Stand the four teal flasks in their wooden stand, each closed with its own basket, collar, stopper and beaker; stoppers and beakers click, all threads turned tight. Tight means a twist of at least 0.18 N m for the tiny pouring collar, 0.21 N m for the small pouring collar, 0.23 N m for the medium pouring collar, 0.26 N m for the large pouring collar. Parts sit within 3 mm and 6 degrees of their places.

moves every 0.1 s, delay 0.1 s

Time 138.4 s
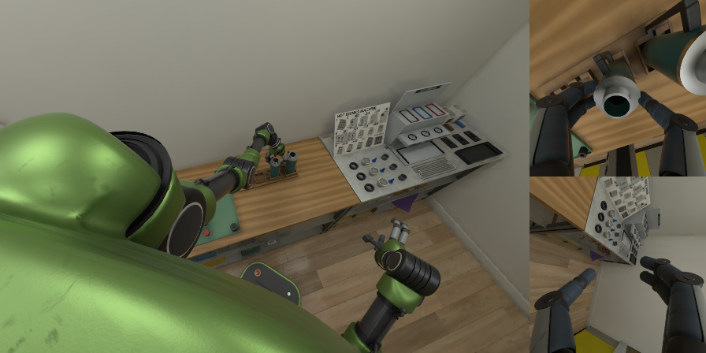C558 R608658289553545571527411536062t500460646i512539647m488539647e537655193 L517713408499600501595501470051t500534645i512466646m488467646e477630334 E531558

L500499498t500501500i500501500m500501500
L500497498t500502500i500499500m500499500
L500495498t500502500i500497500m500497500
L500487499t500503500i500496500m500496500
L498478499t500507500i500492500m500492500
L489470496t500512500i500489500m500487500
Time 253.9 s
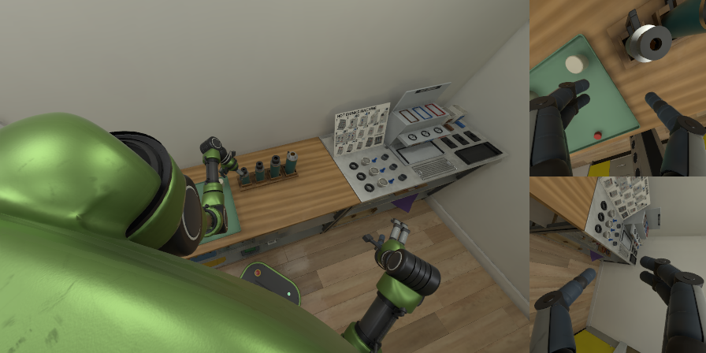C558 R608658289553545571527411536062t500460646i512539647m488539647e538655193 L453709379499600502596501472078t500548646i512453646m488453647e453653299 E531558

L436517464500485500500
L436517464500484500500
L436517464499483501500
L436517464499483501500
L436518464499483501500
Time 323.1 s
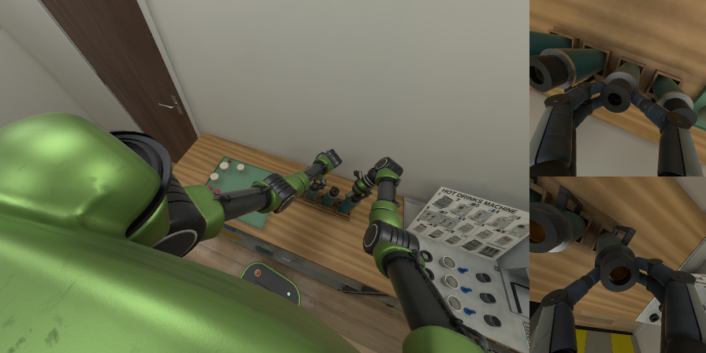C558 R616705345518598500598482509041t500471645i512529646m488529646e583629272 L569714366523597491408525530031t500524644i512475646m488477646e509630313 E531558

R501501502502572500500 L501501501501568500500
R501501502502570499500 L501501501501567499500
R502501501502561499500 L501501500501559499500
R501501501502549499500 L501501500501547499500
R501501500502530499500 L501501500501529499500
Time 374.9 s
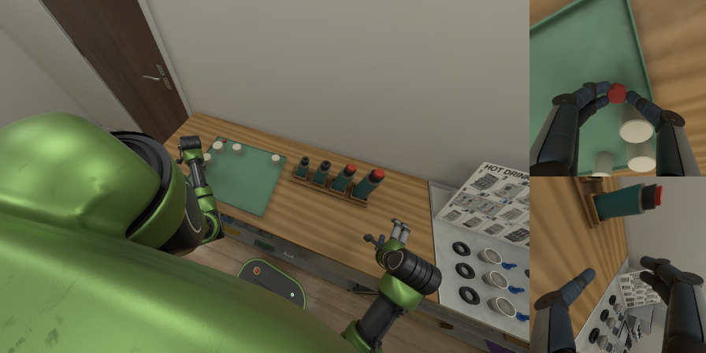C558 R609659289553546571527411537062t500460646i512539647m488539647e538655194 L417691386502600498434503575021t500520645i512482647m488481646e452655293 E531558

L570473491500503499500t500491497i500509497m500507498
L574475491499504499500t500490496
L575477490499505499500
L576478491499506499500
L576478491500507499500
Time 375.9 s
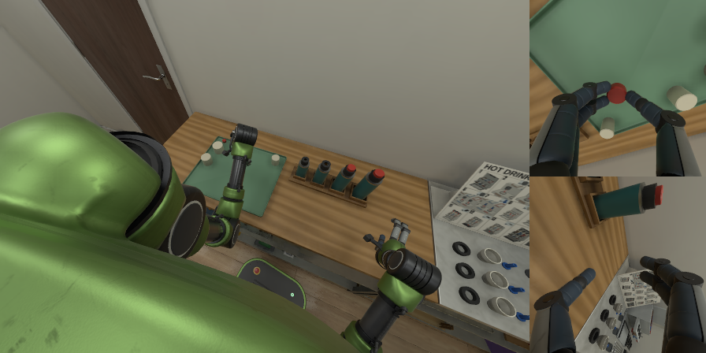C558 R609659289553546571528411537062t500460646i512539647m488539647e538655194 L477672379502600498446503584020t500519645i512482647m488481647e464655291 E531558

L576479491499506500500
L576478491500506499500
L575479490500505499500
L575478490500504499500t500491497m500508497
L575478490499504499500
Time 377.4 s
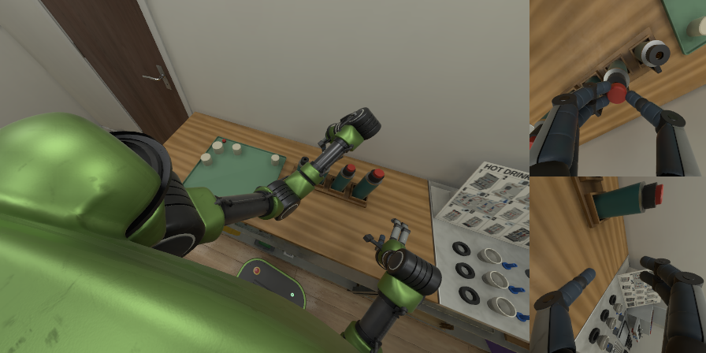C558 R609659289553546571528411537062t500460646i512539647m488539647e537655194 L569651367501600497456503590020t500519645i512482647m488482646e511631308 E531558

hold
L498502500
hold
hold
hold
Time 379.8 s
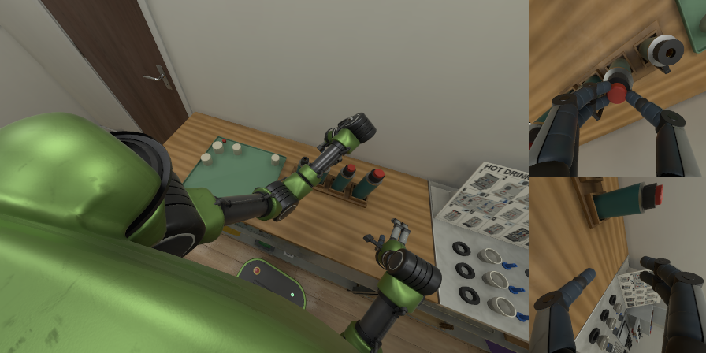C558 R609659289553546571528411537062t500460646i512539647m488539647e537655194 L569657367504600495456506590020t500519645i512482647m488482646e510633307 E531558

hold
Lt500492498i500510497m500508497
hold
hold
L499500499t500484494i500514495m500513495
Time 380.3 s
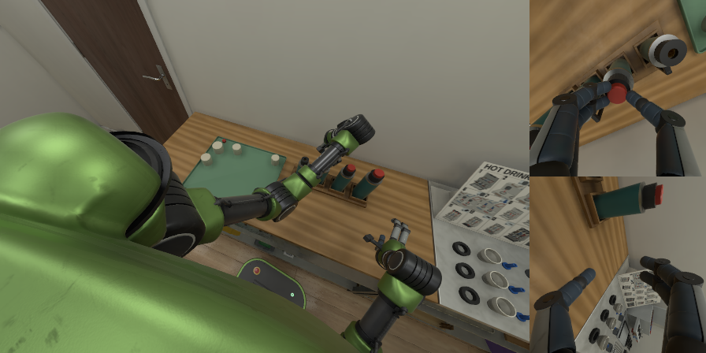C558 R609659289553546571528411537062t500460646i512539647m488539647e537655194 L569658367504600495456506590020t500520645i512483647m488482646e509633307 E531558

L499501499t500475488i500521491m500520492
L499503499t500473487i500522490m500521491
L499506500i500523490
L499509500m500522491
L499511499
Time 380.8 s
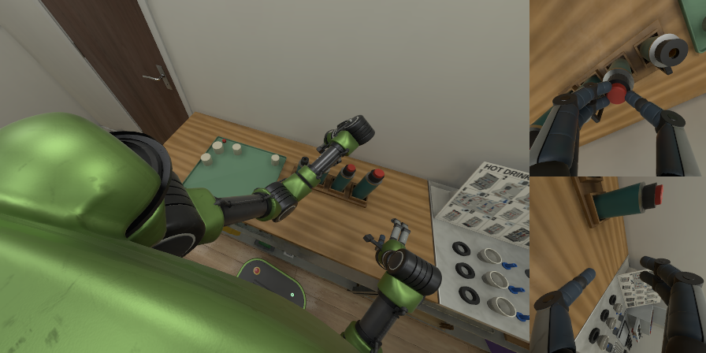C558 R609659289553546571528411536062t500460646i512539647m488539647e537655194 L569658367504600496456506590018t500518644i512483646m488482646e509633307 E531558

L499513499
L499515499
L499515499t500474487m500521492
hold
L498508499
L498502499
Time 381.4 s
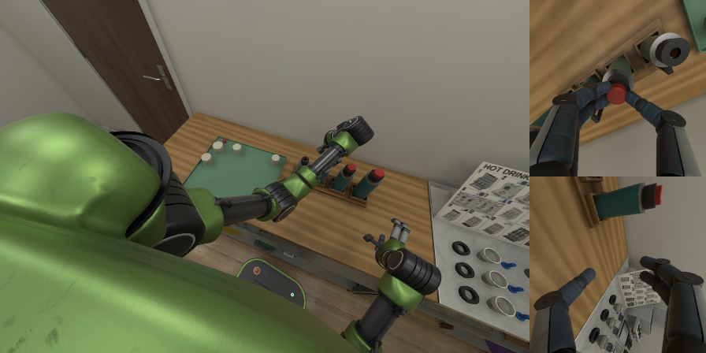C558 R609659290553546571527411536062t500460646i512539647m488539647e538655195 L570659368505600496456506590018t500518644i512483646m488482646e510633308 E531558

L499499499
L499496499
L499496499
L498496499
hold
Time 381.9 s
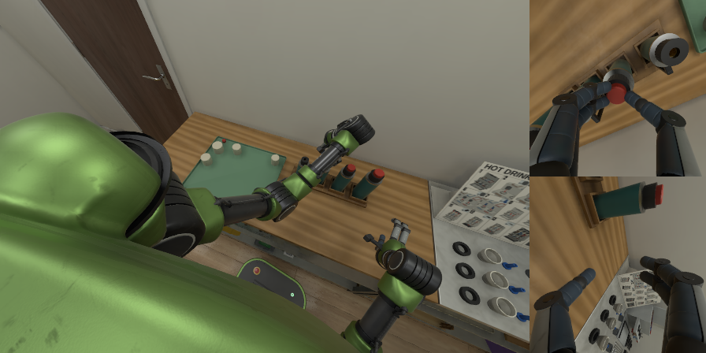C558 R609659289553546571528411537062t500460646i512539647m488539647e537655194 L569658367504600495456506590018t500518644i512483647m488482646e509633307 E531558

hold
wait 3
L499497499
hold
hold
hold
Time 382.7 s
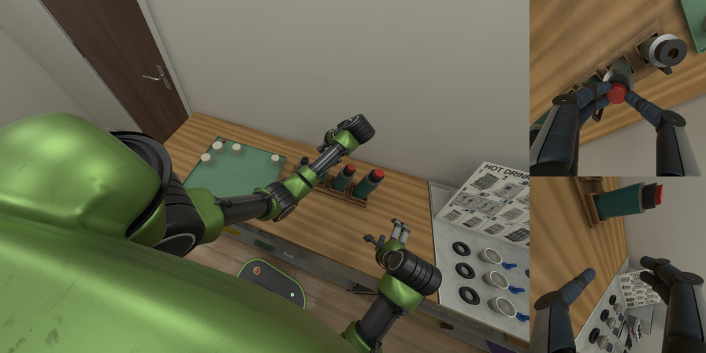C558 R609659289553546571528411537062t500460646i512539647m488539647e537655194 L569658367504600495456506590018t500518644i512483647m488482646e509633307 E531558

hold
L499500500t500486495i500512496m500511497
L499501500t500501500i500501500m500501500
Lt500501500i500499500m500499500
L498497499t500502500i500497500m500497500
L498488500t500502500i500496500m500496500
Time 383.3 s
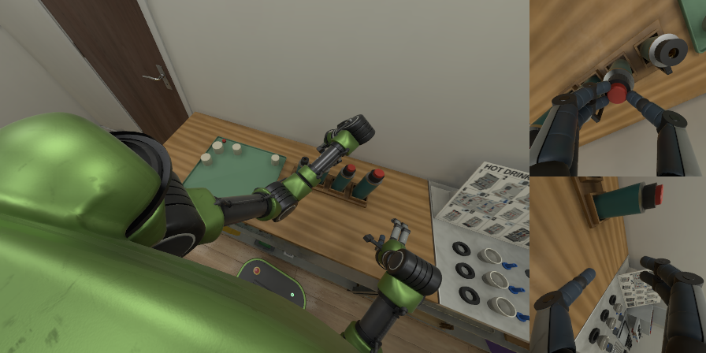C558 R609659289553546571528411537062t500460646i512539647m488539647e537655194 L569658367504600495456506590023t500521645i512481647m488481646e509633307 E531558

L494481502t500508500i500489499m500492500
L480481510500499500500t500513501i500486500m500488500
L463488519500497501500
L446498528500496501500m500493500
L437505533500495501500t500503500
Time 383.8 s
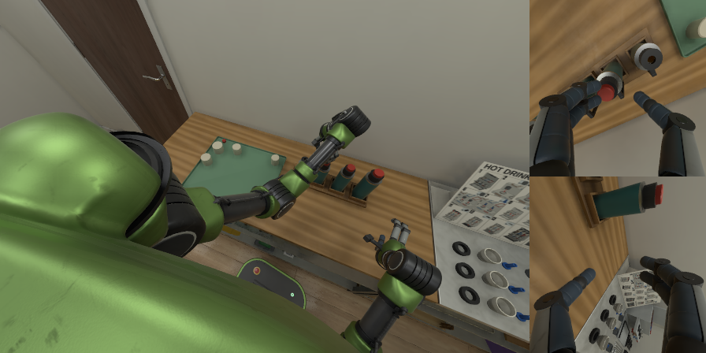C558 R609659289553546571528411536062t500460646i512539647m488539647e537655194 L559652373504600496454506589048t500533645i512467647m488468647e505634310 E531558

L432511535500494501500
L431513536501493501500t500501500
L431515536501493501500
L432515536501493501500
L432515536501493501500
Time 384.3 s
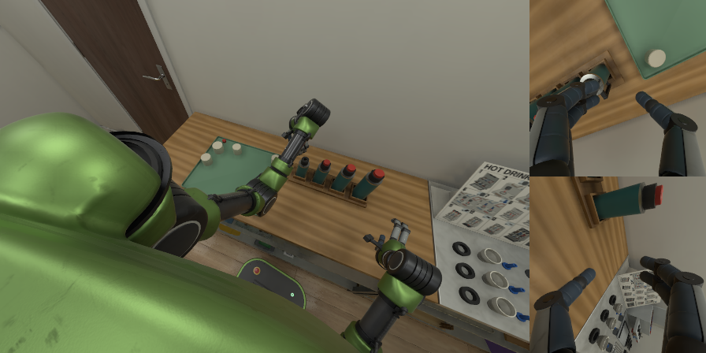C558 R609659289553546571528411537062t500460646i512539647m488539647e537655194 L530658389503600496446505584050t500534645i512466647m488467647e491639315 E531558

L432515536501493501500
L432515536501493501500
L432515536501494501500
L432515536501494501500
L432515536502494501500
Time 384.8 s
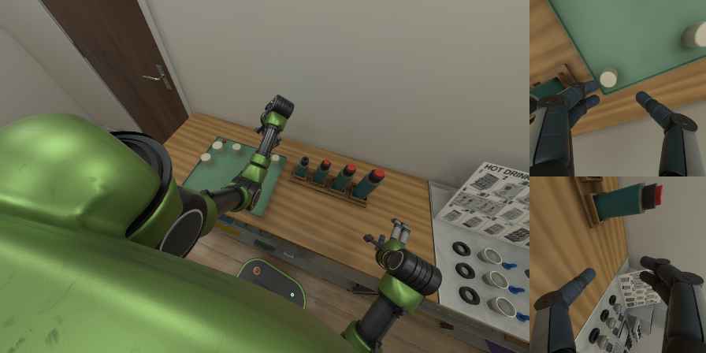C558 R609659289553546571528411537062t500460646i512539647m488539647e537655194 L501665406503600497438504578051t500534645i512466647m488467647e479641320 E531558

L432515536502494501500
L433515535502495501500
L433515535501495501500
L433515535501495501500
L432515536501496501500
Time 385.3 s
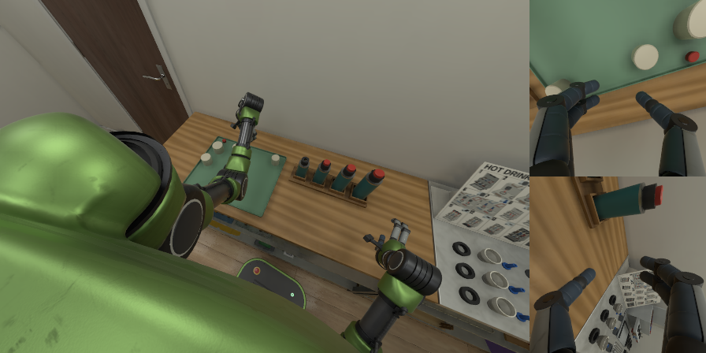C558 R609659289553546571527411537062t500460646i512539647m488539647e538655193 L472672423502600498431503572051t500534645i512466647m488467647e468637328 E531558

L433516535502497501500
L434517535502497502500
L438518533
L449520527502498501500
L462521520
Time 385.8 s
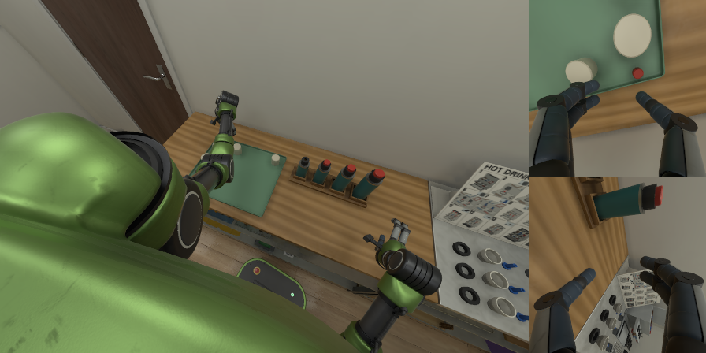C558 R609659289553546571527411537062t500460646i512539647m488539647e538655193 L446679437500600499428501570051t500534645i512466647m488467647e459629337 E531558

L478519511
L491515505
L498509500
hold
L501501498
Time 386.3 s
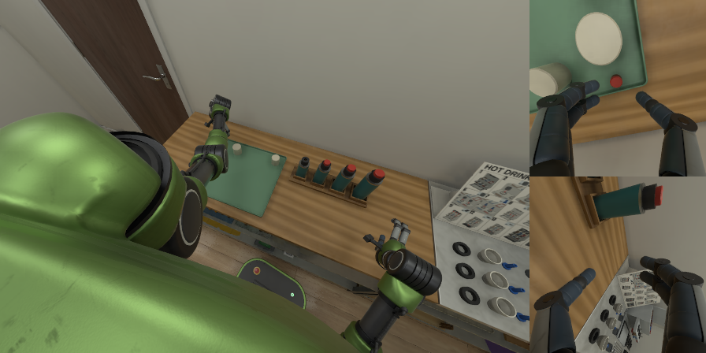C558 R609659289553546571527411537062t500460646i512539647m488539647e538655193 L438687441500600500428500569051t500534645i512466647m488467647e454623343 E531558

hold
hold
L500499499
hold
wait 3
L501498498
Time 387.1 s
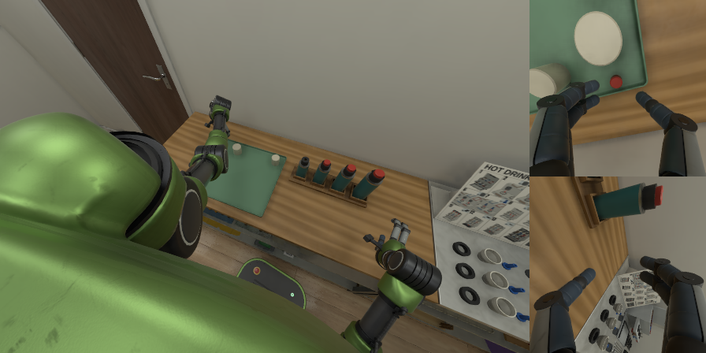C558 R609659289553546571527411537062t500460646i512539647m488539647e538655193 L438687441500600500428500569051t500534645i512466647m488467647e455623343 E531558

L502498498
L502498497
hold
hold
hold
L500509499499500499500t500496500i500505500m500504500
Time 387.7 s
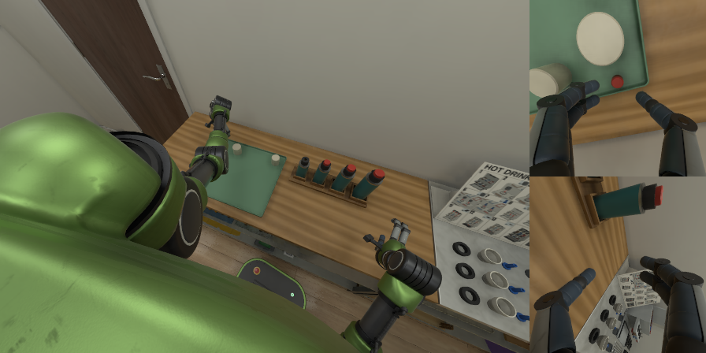C558 R609659289553546571527411537062t500460646i512539647m488539647e538655193 L439687441500600500428500569051t500534645i512466647m488467647e455624342 E531558

L500519500498500498500t500495500m500505500
L500523499498500498500i500506500
L500520499t500495500i500506500m500505500
L500516498t500495500i500506500m500505500
L500513498t500495500i500506500m500505500
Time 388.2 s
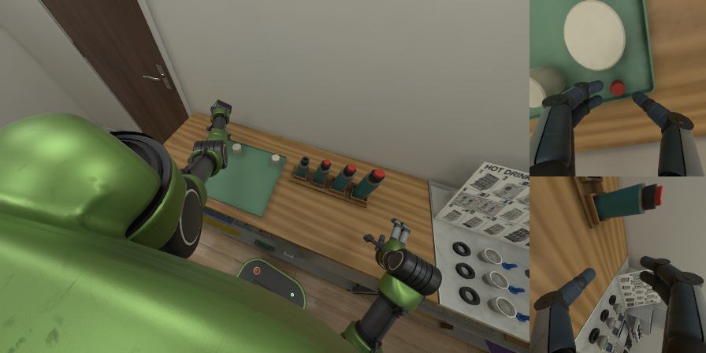C558 R609659289553546571527411537062t500460646i512539647m488539647e538655193 L439696441502600498428503569037t500528645i512474647m488473647e454619346 E531558

L501509498t500495500i500506500m500505500
L501506498t500495500i500506500m500505500
Lt500495500i500506500m500505500
L500500499t500495500i500506500m500505500
Lt500495500i500506499m500505500
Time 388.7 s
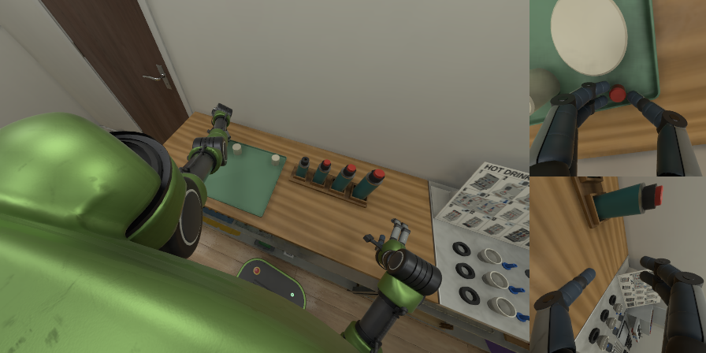C558 R609659289553546571527411537062t500460646i512539647m488539647e538655193 L439699441502600498428503569024t500521645i512481647m488480647e454618347 E531558

Lt500495500i500506499m500505500
Lt500500501i500503500m500505500
L500497499t500501500i500501500m500505500
L500492498t500497499i500502499m500501499
L502484498t500491497i500505498m500502499
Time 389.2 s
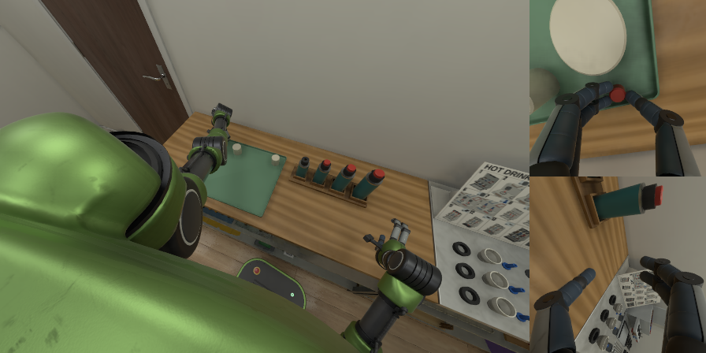C558 R609659289553546571527411537062t500460646i512539647m488539647e538655193 L439698441502600498428503569018t500520646i512485647m488485647e454618347 E531558

L508474494t500490497i500505498m500502499
L517465489500499500500t500492497m500504498
L532461480t500493497i500507498m500506498
L546461472t500492497i500508497
L558466466499501500500t500491497i500509497m500507498
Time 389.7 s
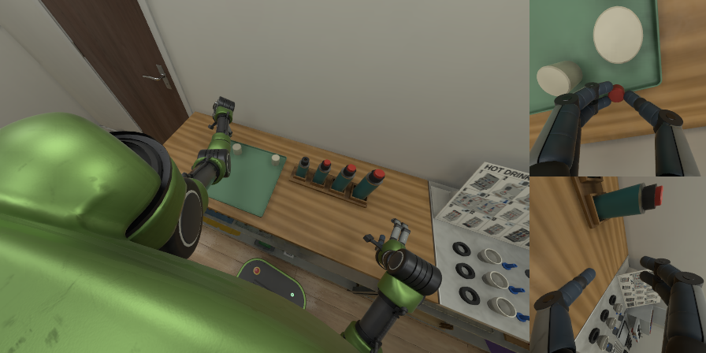C558 R609659289553546571527411537062t500460646i512539647m488539647e538655193 L446686437502600499427502569015t500517645i512485647m488484646e457626340 E531558

L563470463499502500500m500508498
L565475462499503500500
L565477461499503500500
L566478461499504499500m500507497
L566478461499504499500
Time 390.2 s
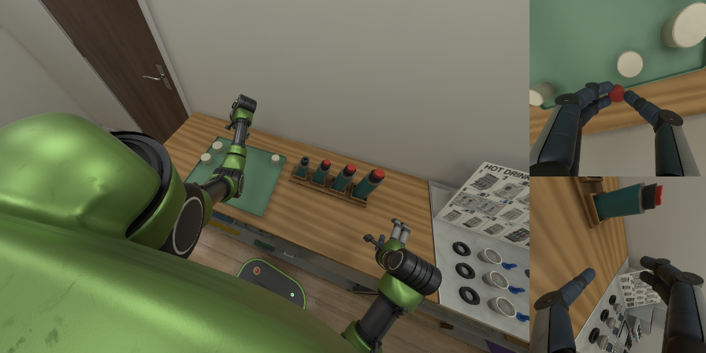C558 R609659289553546571527411537062t500460646i512539647m488539647e538655193 L475673420502600499430502571015t500517645i512485647m488485647e469639326 E531558

L566479462499505500500
L566479462499505500500
L566479462499506500500
L566479462499506500500
L565479461499506500500
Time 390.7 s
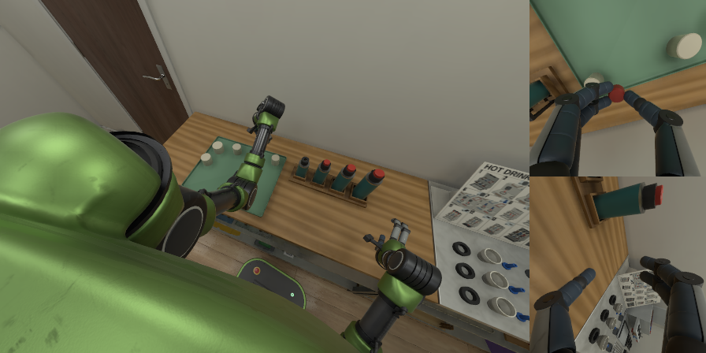C558 R609659289553546571528411537062t500460646i512539647m488539647e538655194 L500665405502600498435503576015t500517645i512485647m488485646e478641319 E531558

L565479462499506499500
L565479462500506499500
L565480462500507499500
L564482462500507500500t500492497i500507497m500506498
L562485464499507500500t500494498i500506498m500505499
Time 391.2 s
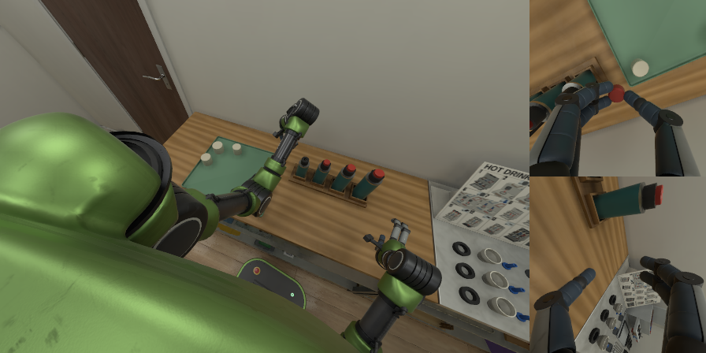C558 R609659289553546571528411537062t500460646i512539647m488539647e537655194 L529657388502600498443503582015t500517645i512485647m488485646e490641314 E531558

L553492469499505500500
L541500475499504499500
L524507484m500505498
L510511492
L502509498
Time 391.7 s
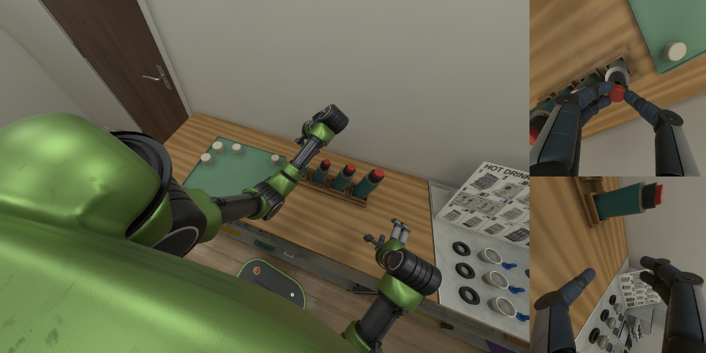C558 R609659289553546571528411537062t500460646i512539647m488539647e537655194 L548656377502600497448503586015t500517645i512485647m488484647e499638310 E531558

L499505500
hold
L499500499
hold
hold
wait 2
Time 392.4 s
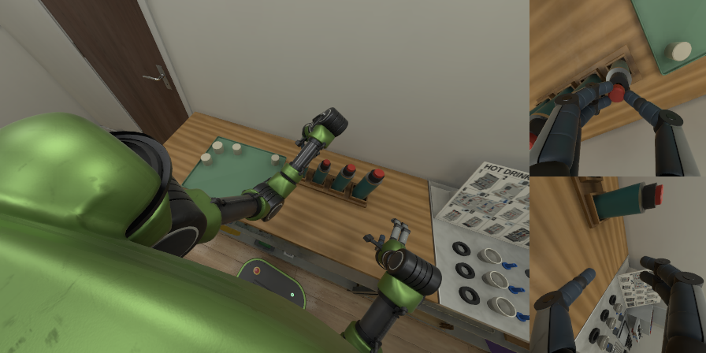C558 R609659289553546571528411537062t500460646i512539647m488539647e537655194 L548658377502600497449504586015t500517645i512485647m488484646e499638309 E531558

hold
L499500500
L498500500
hold
L498500500
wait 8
L500501499
L500503499
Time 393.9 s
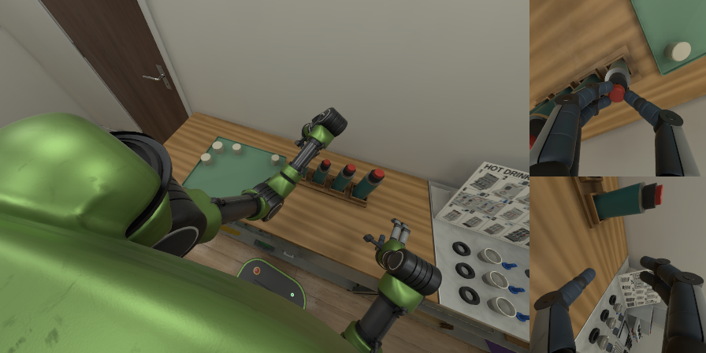C558 R609659289553546571528411537062t500460646i512539647m488539647e537655194 L548658377502600497449504586015t500517645i512485647m488484646e499639309 E531558

L500506499
L499507499
L499508499
L499507499
L499505499
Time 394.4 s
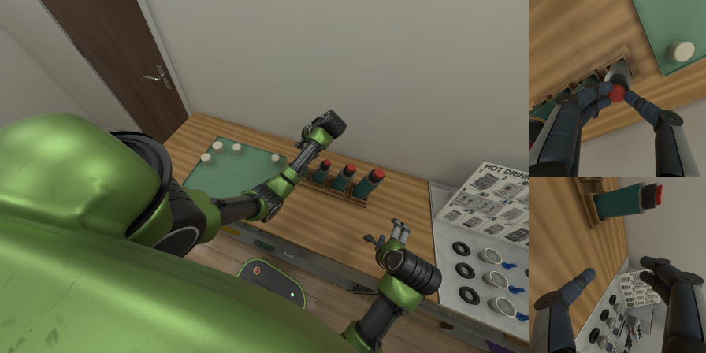C558 R609659289553546571528411537062t500460646i512539647m488539647e537655194 L548661377502600497448504586015t500517645i512485647m488484646e498639309 E531558

hold
hold
hold
Lt500492498i500509497m500507498
L499501500t500486495i500513495m500512496
L499504500t500481492i500517493m500515494
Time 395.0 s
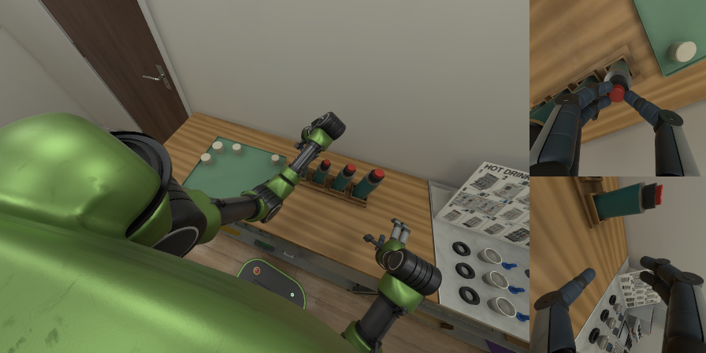C558 R609659289553546571528411537062t500460646i512539647m488539647e537655194 L548662377502600497449504586015t500517645i512485647m488484646e498640308 E531558

L499506499m500515494
L499508499i500517493
L499510499t500479491i500519492m500517493
L499513499t500477489i500521491m500519492
L499514499t500474487i500523490m500521491
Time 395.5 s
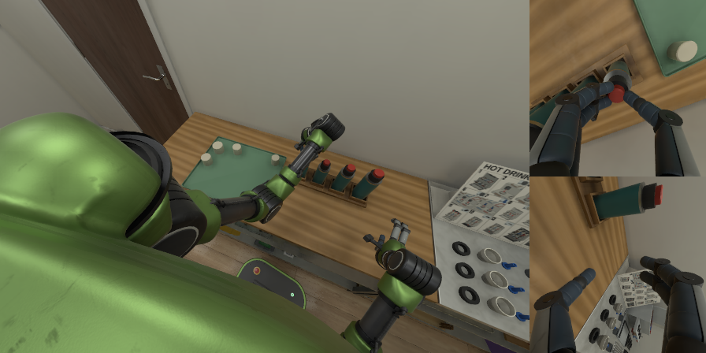C558 R609659289553546571528411536062t500460646i512539647m488539647e538655194 L548663377503600498449503586013t500516645i512486646m488485646e498640309 E531558

L499514499t500474486i500522490
hold
L499507499
L499501499
L499497499
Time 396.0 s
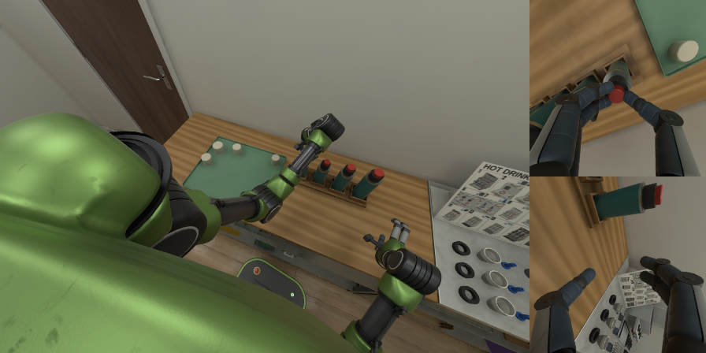C558 R609659290553546571528411536062t500460646i512539647m488539647e538655195 L548663378503600498449504586012t500515644i512486646m488486646e498640309 E531558

L499495499
L499495499
L499495498t500476489i500520492m500519492
Lt500482492i500516494m500515494
L499497499
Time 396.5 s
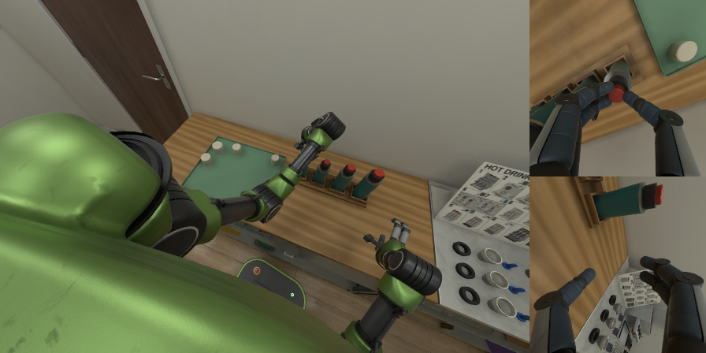C558 R609659289553546571528411537062t500460646i512539647m488539647e537655194 L548662377502600497449504586013t500516644i512486646m488485646e498640308 E531558

hold
hold
L499500500t500490496i500508497m500508497
L499501499t500499500i500501500m500501500
Lt500501500i500499500m500499500
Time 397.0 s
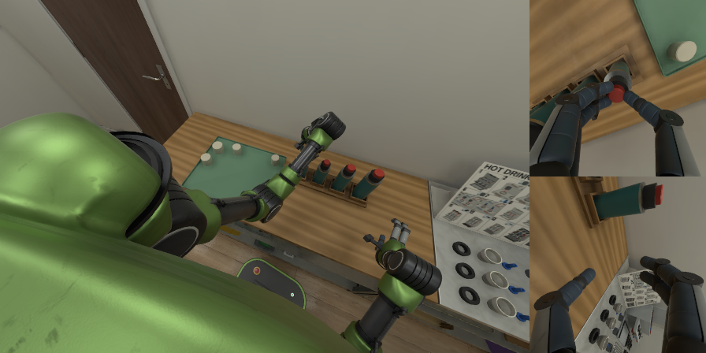C558 R609659289553546571528411537062t500460646i512539647m488539647e537655194 L548662377502600497449504586014t500516644i512486647m488485646e498639308 E531558

L499498499t500502500i500497500m500497500
L498489499t500503500i500496500m500496500
L495481500500501500500t500508500i500490500m500491500
L480481503t500517501i500482500m500483500
L462487507t500524501i500476500m500477500
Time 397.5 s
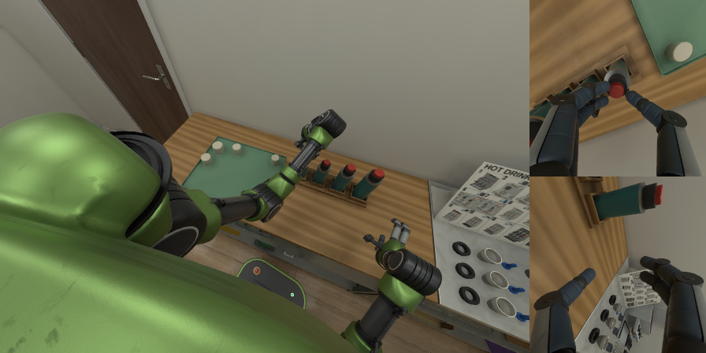C558 R609659289553546571528411537062t500460646i512539647m488539647e537655194 L546658377502600497449504586032t500525645i512476647m488476647e498639309 E531558

L443496510t500522501i500477500m500478500
L432504512t500515500
L427509513501499501500m500492500
L426512513
L426513513501498501500
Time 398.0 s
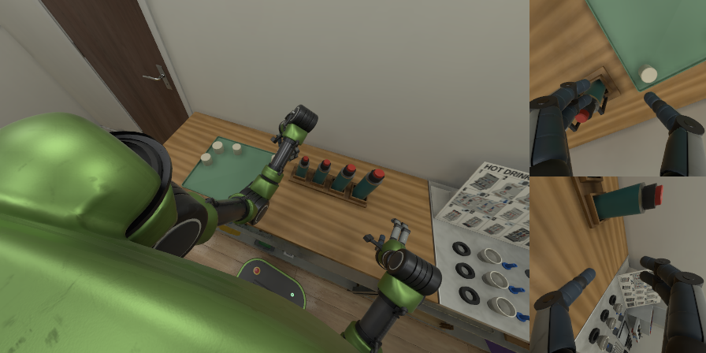C558 R609659289553546571528411537062t500460646i512539647m488539647e538655194 L519659383502600498449503586076t500547646i512454647m488454647e484646308 E531558

L427514512500498501500
L427514513501497501500
L427514513501497501500
L426514513501497501500
L426514512501497501500
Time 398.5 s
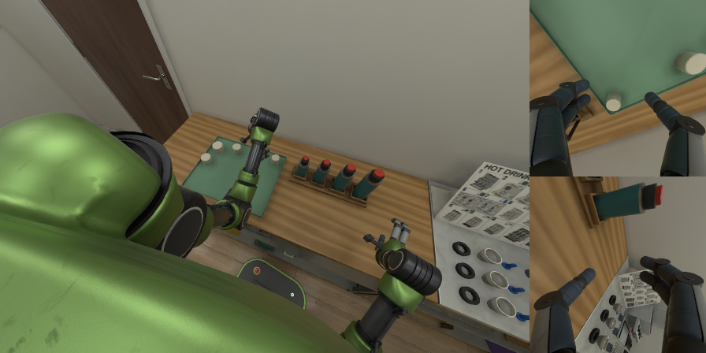C558 R609659289553546571528411537062t500460646i512539647m488539647e538655194 L490665389502600498446502584077t500547646i512453647m488454647e472650305 E531558

L427514512501497501500
L427514512501497501500
L427514513501497501500
L427514513501497501500
L427514513
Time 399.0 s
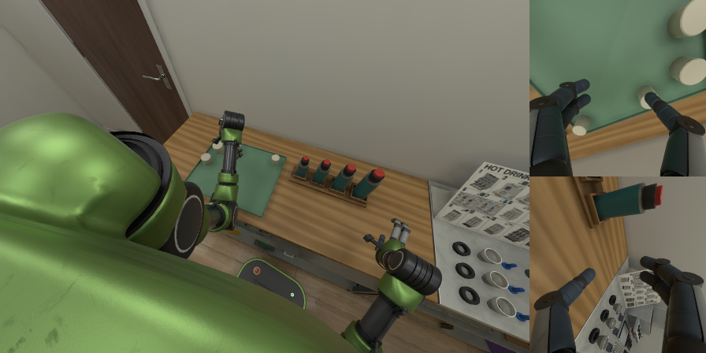C558 R609659289553546571527411537062t500460646i512539647m488539647e538655194 L458671395501600499442502582077t500547646i512453647m488454647e462652304 E531558

L427514513
L429516512501499501500
L433518511
L445520509502500501500
L459520507
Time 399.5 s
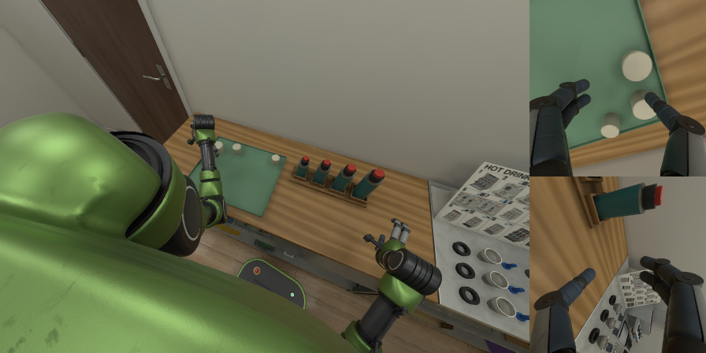C558 R609659289553546571527411537062t500460646i512539647m488539647e538655194 L425680402501600500441501580077t500547646i512453647m488454647e451650307 E531558

L477519503501501501500
L490515500
L498510499
hold
hold
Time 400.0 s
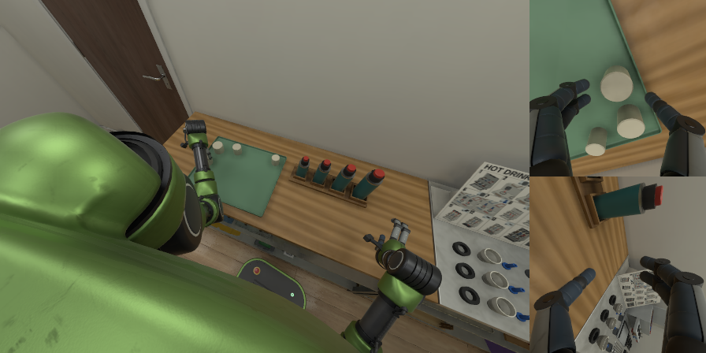C558 R609659289553546571527411537062t500460646i512539647m488539647e538655194 L419686403500600500441500581077t500547646i512453647m488454647e449650307 E531558

hold
hold
L500500499
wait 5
L501498498
hold
